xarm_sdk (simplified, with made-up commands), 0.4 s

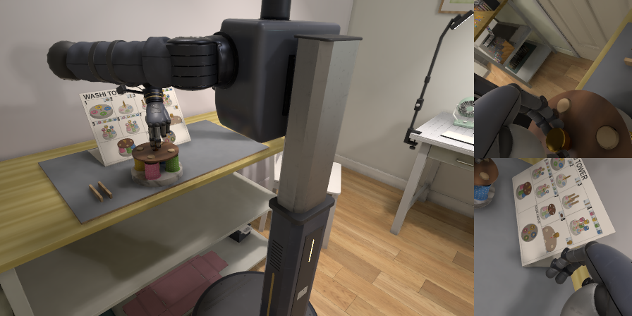R 495 -198 248, 0 0 -100, 52 86 0, 54, tips 15 12 125, 24 81 125, 7 82 126, -10 40 66, -22 40 59. L 382 188 132, 0 -1 -100, 94 -35 0, 22, tips 15 -28 124, 23 -65 125, 7 -65 125, -10 -42 56, -22 -41 51. Base. Camera -491 569 550, 67 -59 -45, -64 -77 4
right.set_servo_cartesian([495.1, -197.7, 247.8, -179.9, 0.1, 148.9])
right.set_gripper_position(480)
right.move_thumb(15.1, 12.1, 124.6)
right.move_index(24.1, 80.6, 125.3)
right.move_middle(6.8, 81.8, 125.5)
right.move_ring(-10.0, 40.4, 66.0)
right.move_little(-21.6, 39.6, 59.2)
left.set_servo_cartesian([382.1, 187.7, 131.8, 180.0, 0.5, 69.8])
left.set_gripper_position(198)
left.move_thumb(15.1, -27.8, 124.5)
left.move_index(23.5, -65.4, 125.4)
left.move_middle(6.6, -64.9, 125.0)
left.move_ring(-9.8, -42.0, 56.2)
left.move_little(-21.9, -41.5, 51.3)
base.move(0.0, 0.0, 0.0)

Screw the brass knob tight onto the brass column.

right.set_servo_cartesian([494.6, -197.4, 248.0, -180.0, 0.1, 148.9])
right.set_gripper_position(482)
right.move_thumb(15.2, 12.1, 124.6)
right.move_index(24.1, 80.2, 125.3)
right.move_middle(6.8, 81.2, 125.6)
right.move_ring(-10.0, 40.3, 65.7)
right.move_little(-21.4, 39.6, 59.3)
left.set_servo_cartesian([381.1, 188.6, 132.3, 179.8, 0.0, 26.7])
left.set_gripper_position(70)
left.move_thumb(15.1, -37.2, 122.3)
left.move_index(22.8, -61.0, 124.3)
left.move_middle(6.4, -60.8, 124.2)
left.move_ring(-9.9, -41.9, 56.3)
left.move_little(-21.3, -41.0, 51.6)
base.move(-0.1, 0.0, 0.0)
